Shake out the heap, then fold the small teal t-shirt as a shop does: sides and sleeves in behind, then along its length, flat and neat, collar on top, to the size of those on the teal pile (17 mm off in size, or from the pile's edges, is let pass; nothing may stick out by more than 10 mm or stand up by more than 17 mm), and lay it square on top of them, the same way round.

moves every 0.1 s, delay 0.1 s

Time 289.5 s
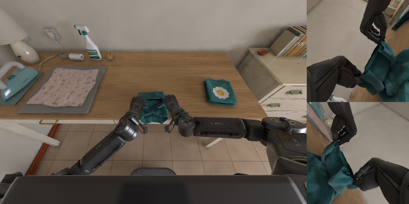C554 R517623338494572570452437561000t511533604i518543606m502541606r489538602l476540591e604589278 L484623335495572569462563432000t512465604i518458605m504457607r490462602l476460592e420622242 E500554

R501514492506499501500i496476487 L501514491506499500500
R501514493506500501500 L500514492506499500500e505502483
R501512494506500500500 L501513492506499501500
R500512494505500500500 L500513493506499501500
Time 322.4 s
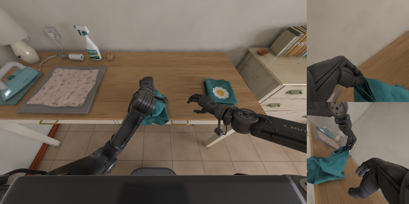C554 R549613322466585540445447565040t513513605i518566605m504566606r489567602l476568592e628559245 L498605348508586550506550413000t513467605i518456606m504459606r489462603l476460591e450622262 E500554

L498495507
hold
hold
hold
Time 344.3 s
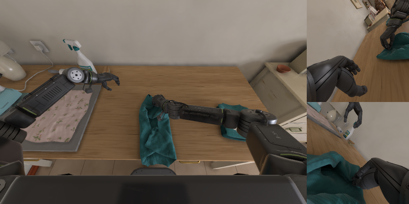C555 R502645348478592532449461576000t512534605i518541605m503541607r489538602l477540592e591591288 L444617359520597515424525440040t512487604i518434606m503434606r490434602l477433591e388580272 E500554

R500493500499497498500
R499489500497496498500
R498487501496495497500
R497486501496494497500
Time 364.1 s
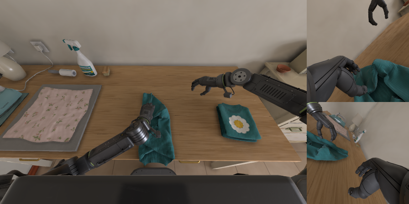C554 R561615348483598511418480553040t513513604i518566605m503566605r490566602l477568592e621564268 L498633324510590542480543412040t512487604i518434606m503434606r490434602l477433591e422621253 E500554

L500514499
L499515499
L499516500
L499515500
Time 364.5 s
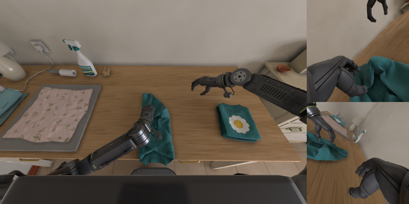C554 R561615348483598511418480553040t513513604i518566605m503566605r490566602l477568592e621564268 L498638324509590543482543412040t512487604i518434606m503434606r490434602l477433591e423622251 E500554

L499513500
L500509500
L500506501
L500503503
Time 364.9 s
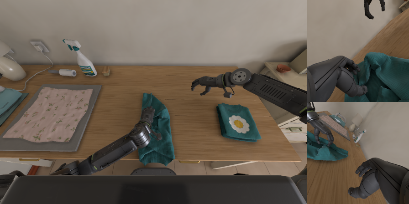C554 R561615348483598511418480553040t513513604i518566605m503566605r490566602l477568592e621564268 L498642325509590543482543412040t512487604i518434606m503434606r490434602l477433591e423622249 E500554

L500501506e500498507
L500500508
L501500509
L501500509
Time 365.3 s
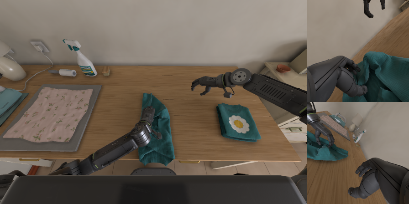C554 R561615348483598511418480553040t513513604i518566605m503566605r490566602l477568592e621564268 L499643326509590543482544412040t512487604i518434606m503434606r490434602l477433591e424622251 E500554

L501499509
L501500508
L501500507
L501499505
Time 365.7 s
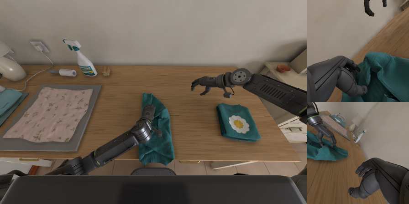C554 R561616348483598511418480553040t513513604i518566605m503566605r490566602l477568592e621564268 L499644330509590543482543412040t512487604i518434606m503434606r490434602l477433591e425622253 E500554

hold
hold
hold
L499500498t500496500i500503500m500503500r500503500l500504500
Lt500494500i500506500m500506500r500505500l500506500
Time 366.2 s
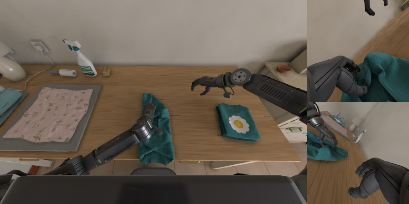C554 R561615348483598511418480553040t513513604i518566605m503566605r490566602l477568592e621564268 L500644331509590543482543412040t512487604i518434606m503434606r490434602l477433591e425622254 E500554

L498500497r500506500l500506500
Lt500496500i500506500m500506500r500506500l500506500
L498499497t500496500i500506500m500506500r500506500l500505500
Li500506500m500506500r500506500l500505500
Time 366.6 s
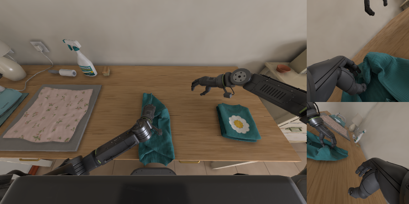C554 R561615348483598511418480553040t513513604i518566605m503566605r490566602l477568592e621564268 L499644331509590543482543412028t512481604i518441606m503441606r490441603l477440592e425622254 E500554

L499499497t500496500i500506500m500506500r500506500l500505500
Lt500496500i500506500m500506500r500506500l500505500
L499499497t500496500i500506500m500506500r500506500l500505500
L499499497t500496500i500506500m500506500r500506500l500505500
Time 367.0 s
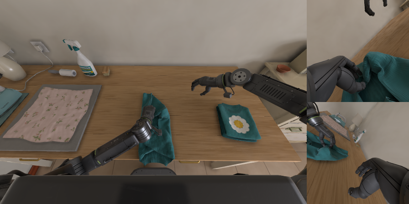C554 R561615348483598511418480553040t513513604i518566605m503566605r490566602l477568592e621564268 L499644330509590543482543412017t513477604i518447606m503448606r490447603l476446592e425622253 E500554

Lt500495500i500507500m500506500r500506499l501505500
L499500497t500495500i500507499m500506499r500506499l501505500
Lt500495500i500508498m500506499r500506500l500505500
L498499497t500495500m500506500r500505500l500505500
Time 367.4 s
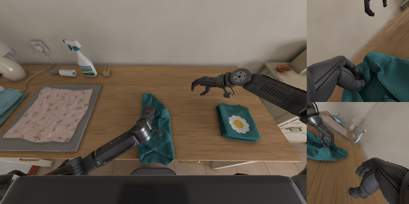C554 R561615348483598511418480553040t513513604i518566605m503566605r490566602l477568592e621564268 L499644330509590543482543412003t513471605i518456606m503456606r489456602l477453592e425622253 E500554

Lt500495500r500504500l500505500
Lt500494500l500504500
L499500499t500493499
Lt500492499
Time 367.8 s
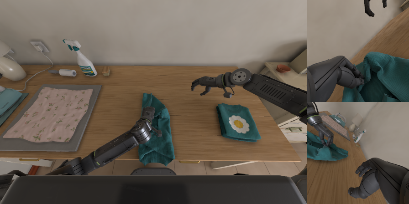C554 R561615348483598511418480553040t513513604i518566605m503566605r490566602l477568592e621564268 L499643329509590543482543412000t512468605i518460605m503461606r489461602l476459592e425622252 E500554

Lt501489497i499504498m501503498
Lt503477490i498512495m501506496
Lt505466480i497519490m501510494
Lt506465477i496521488m501511493
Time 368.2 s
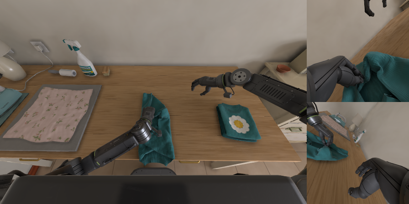C554 R561615348483598511418480553040t513513604i518566605m503566605r490566602l477568592e621564268 L499644329509590543482543412000t512465605i518459605m503461606r489461602l476460592e425622252 E500554

Lt506468479
Lt506470480m501511493
hold
hold
Li496518490
hold
hold
Lt506472481i496519489
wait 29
L500496500499501500500
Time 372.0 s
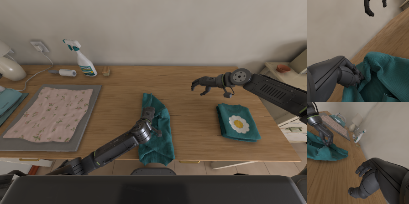C554 R561615348483598511418480553040t513513604i518566605m503566605r490566602l477568592e621564268 L499644329509590543482543412000t512456602i518461604m503462605r489461602l476460592e425622252 E500554

L501493500498502500500
L502490501497504500500
L503488502496504501500
L503486502496505501500
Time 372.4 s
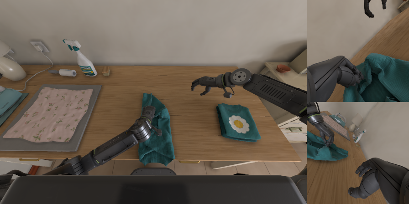C554 R561615348483598511418480553040t513513604i518566605m503566605r490566602l477568592e621564268 L500642329509591541480542411000t512456602i518461604m503462605r489461602l476460592e424621254 E500554

L504485502495505501500
L503486502496505501500t501507503i499497501m500497500r500496500l500496500
L502488501496504501500t500507502i500497501
L501492500m500497500r500497500
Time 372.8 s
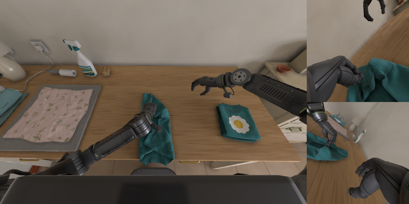C554 R561615348483598511418480553040t513513604i518566605m503566605r490566602l477568592e621564268 L501637330510593535474536411000t512458603i518458605m503460605r489460602l477458592e424620258 E500554

Lt500504500i501501500m500499500
Lt499502499i500502499
Lt499501499i500502499
hold
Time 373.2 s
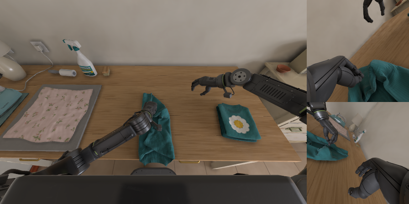C554 R561615348483598511418480553040t513513604i518566605m503566605r490566602l477568592e621564268 L502636330510594533472535410000t512460602i519458605m503460605r489458602l476456592e424619260 E500554

hold
L499500498i501499501
L499500498501499499500t498507501i502494502m499493502r500495501l499495501
L499500497502499499500t498519502i502485503m499487502r500485501l499488501
L499500496502498499500t498526501i502480502m498479502r500481501l500483500
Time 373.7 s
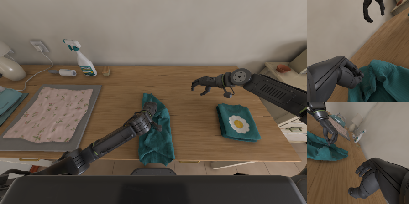C554 R561615348483598511418480553040t513513604i518566605m503566605r490566602l477568592e621564267 L501636330511594534473535410000t511462602i521455606m503457606r489455603l476453592e424619260 E500554

L499500495502498500500t500520500i499484500m500483500r500487499l501484499
L499500495502498500500t501511500i499488499m501489499r500492499e500501497
L499499495503497499500t501504501i499491499r500496499e500501497
L499499495503497499500t501501501i498497499e500502495
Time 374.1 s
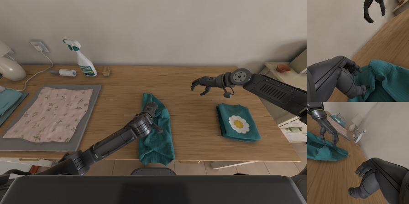C554 R561615348483598511418480553040t513513604i518566605m503566605r490566602l477568592e621564268 L501636329510593536475537411034t510485603i520439608m502438606r489439602l476436592e425620258 E500554

L499500495503497499500i498500499
L499501495503497499500
L499501495504497499500t501499500i499501499
L499501495504496499500t501499501i499501499
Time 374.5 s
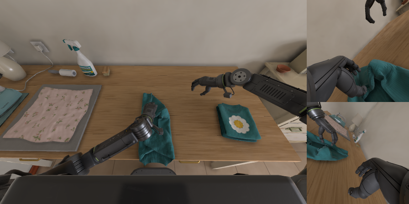C554 R561615348483598511418480553040t513513604i518566605m503566605r490566602l477568592e621564268 L501636328510591540479541411038t511486604i518436606m503436606r489436602l476435592e425621256 E500554

L499501496504496499500
L499501496504496499500
L499501497504496500500
L499501497504496500500
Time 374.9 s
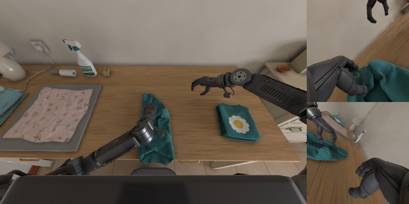C554 R561615348483598511418480553040t513513604i518566605m503566605r490566602l477568592e621564268 L501637327509589544483545412036t512486605i518437606m503436606r489436602l476435592e426622253 E500554

L500504498
L500507498502498499500
L499511499
L499515500
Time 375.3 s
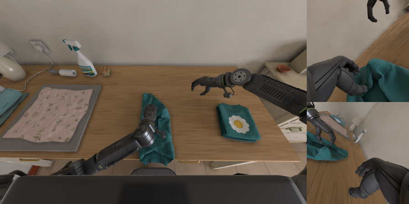C554 R561615348483598511418480553040t513513604i518566605m503566605r490566602l477568592e621564268 L501638326507588547486548413036t512485605i518437606m503436606r489436602l476435592e427623251 E500554

L499516500
L499515500
L500510503
L500506508
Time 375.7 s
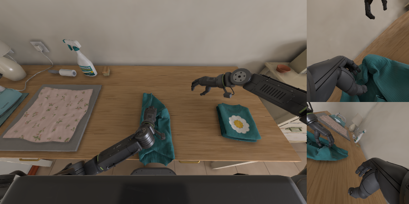C554 R561615348483598511418480553040t513513604i518566605m503566605r490566602l477568592e621564268 L501643327508588547486548413036t512485605i518437606m503436606r489436602l476435592e427623250 E500554

L501502511
L501501512
L501500511e503498511
L501500510
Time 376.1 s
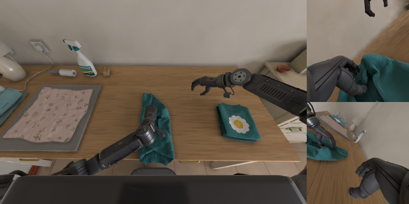C554 R561615348483598511418480553040t513513604i518566605m503566605r490566602l477568592e621564268 L502645330508588547486548413036t512485605i518437606m503436606r489436602l476435592e429623251 E500554

L501499509t501499500
L501500508
L500499507
L500499506
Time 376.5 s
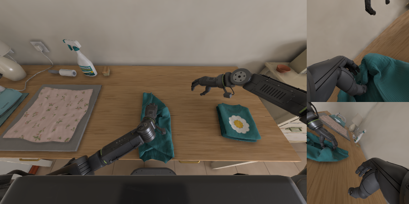C554 R561616348483598511418480553040t513513604i518566605m503566605r490566602l477568592e621564268 L502645333508588547486548413036t513485605i518437606m503436606r489436602l476435592e430623254 E500554

L500499504
hold
hold
hold
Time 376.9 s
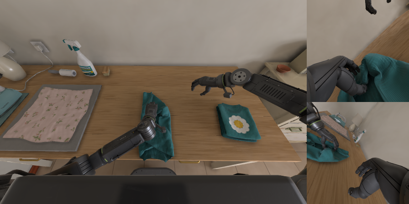C554 R561616348483598511418480553040t513513604i518566605m503566605r490566602l477568592e621564268 L503645335508588547486548413036t513485605i518437606m503436606r489436602l476435592e430622255 E500554

L499501499495500501500t500497500i500503500m501504500r500503500l501503500
L499502499491500502500t500494500i500506500m501506500r500505500l501506500
L499502499487500502500m500506500r500505500
L499502500486500502500t500495500i500506500m500506500r500505500l500505500
L500502500486500502500t500495500i500506500m500506500r500505500l500505500
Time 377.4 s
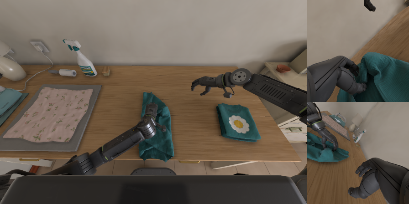C554 R561615348483598511418480553040t513513604i518566605m503566605r490566602l477568592e621564268 L503645335507591542486543411028t513481605i518441606m504441606r489440602l477439592e431622257 E500554

L500502499487500502500t500495500i500506500m500506500r500505500l500505500
L500501498491500502500t500495500i500506500m500506500r500505500l500505500
L499501496t500495500i500506500m500506500r500505500l500505500
L498500496t500494500i500506500m500506500r500505500l500505500
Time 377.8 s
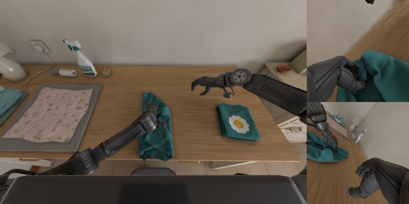C554 R561616348483598511418480553040t513513604i518566605m503566605r490566602l477568592e621564268 L503646334504596526485527405013t513475605i517449606m503449606r489447602l477446592e433621261 E500554

L498500495t500494499i500507499m500506499r500505500l500505500
L498500495t500494499i500507499m500507499r500505500l500505500
L498500495t500494500i500506499m500506499r500505500l500505500
L498500495i500506499m500506500r500505500l500505500
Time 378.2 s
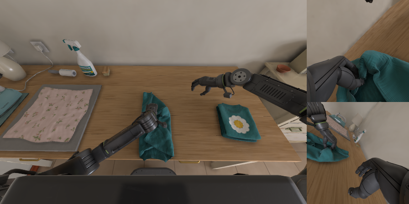C554 R561615348483598511418480553040t513513604i518566605m503566605r490566602l477568592e621564268 L502647333504597525485525404002t513470605i518456606m503455606r489453602l477452592e433621260 E500554

L498501495t500493499m500506499r500505500l500505500
L499501496t501482493i499510496m501507496r500506500l500505500
L499501497t503469485i497517492m501511494
Lt505460476i496523488m502513492
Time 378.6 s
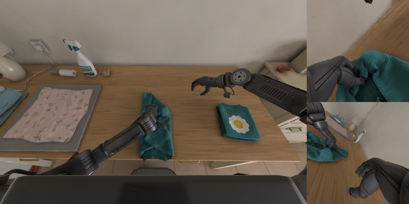C554 R561616348483598511418480553040t513513604i518566605m503566605r490566602l477568592e621564268 L502647332504597525485525404000t513469606i519457606m503458607r489459603l476458592e432622259 E500554

hold
hold
hold
Lt505461477
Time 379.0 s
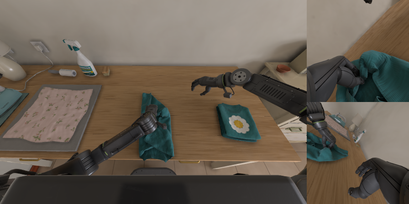C554 R561616348483598511418480553040t513513604i518566605m503566605r490566602l477568592e621564268 L502647332503597525485525404000t513468605i519457606m502459606r489462602l476460592e432622259 E500554

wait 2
L500497499499501500500
L501493500499503500500e496496507
L501488500500505499500e494495509
L502485500500507499500m503511494
L502484500500508499500
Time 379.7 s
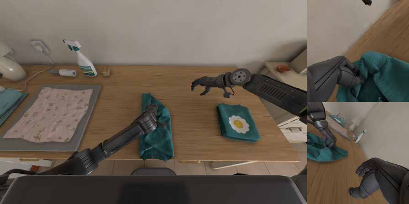C554 R561616348483598511418480553040t513513604i518566605m503566605r490566602l477568592e621564268 L502646332504597524483524404000t513467605i519456606m502460605r489462602l476460592e431621261 E500554

L502484500500508500500
L502485500500507500500
L502487500500506500500
hold
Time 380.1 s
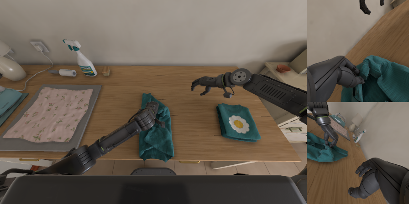C554 R561616348483598511418480553040t513513604i518566605m503566605r490566602l477568592e621564268 L504640332507597524474525407000t514467605i519456606m502461605r489462602l476460592e429619263 E500554

hold
hold
hold
L501496500499502500500
L503493502499504500500
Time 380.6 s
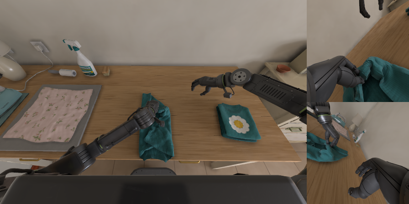C554 R561616348483598511418480553040t513513604i518566605m503566605r490566602l477568592e621564267 L504638332507597523471524407000t514467605i519456606m502461605r489462602l476460592e429619265 E500554

L505489503498506500500
L507487504498508501500
L507486505497509501500
L508486506497510501500
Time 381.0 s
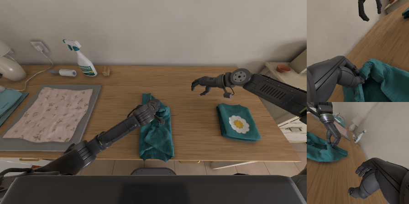C555 R561616348483598511418480553040t513513604i518566605m503566605r490566602l477568592e621564267 L506636333508597521466522409000t514467605i519456606m502461605r489462602l476460592e429617268 E500554

L509486506497510501500
L510486506497511501500
L510486507497512501500
L511487509497513502500
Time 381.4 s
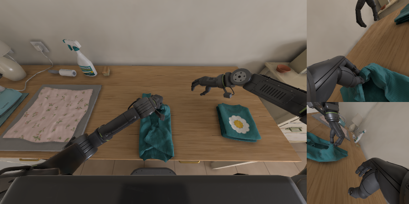C555 R561616348483598511418480553040t513513604i518566605m503566605r490566602l477568592e621564267 L509631335509598517455519413000t514467605i519456606m502461605r489462602l476460592e430614274 E500554

L511489510496513502500
L512490511496513503500
L513491512495513504500
L514492513495514504500
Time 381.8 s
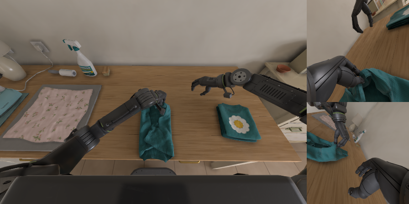C555 R561616348483598511418480553040t513513604i518566605m503566605r490566602l477568592e621564267 L513628338508599511442514420000t514467605i519456606m502461605r489462602l476460592e432610281 E500554

L514493514495514505500
L514493514495515504500e512475528
L514494514496515505500e510470530
L514494514496514505500e509466530
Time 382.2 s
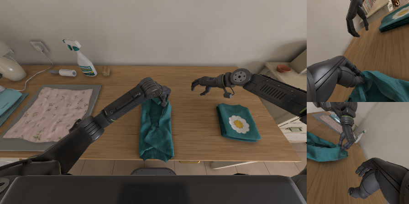C555 R561616348483598511418480553040t513513604i518566605m503566605r490566602l477568592e621564267 L518626343504600504429505430000t514467605i519456606m502461605r489462602l476460592e436603289 E500554

L513496514495514505500e512466527
L512496513495514505500e514466524
L512498511496514505500e516469521
L512500510497513504500e518475516
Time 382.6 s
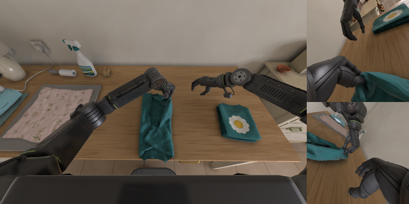C555 R561615348483598511418480553040t513513604i518566605m503566605r490566602l477568592e621564267 L522624347498600498418497442000t514467605i519456606m502461605r489462602l476460592e440592298 E500554

L511503508498513505500
L510504507498513504500
L509506506498513505500
L509507506498512504500
